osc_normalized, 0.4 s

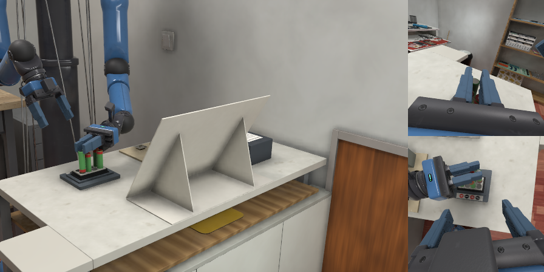R 511 -31 174, 39 37 -84, 68 -73 0, 94. L 597 34 109, 74 -66 -8, -66 -75 0, 17. Base. Camera 1901 -63 562, -90 32 -31, 33 94 4

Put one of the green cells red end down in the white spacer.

[0.000, 0.000, 0.000, 0.000, 0.000, 0.000, -1.00, 0.004, -0.003, -0.044, 0.000, 0.000, 0.000, 1.00, 0.000, 0.000, 0.000]
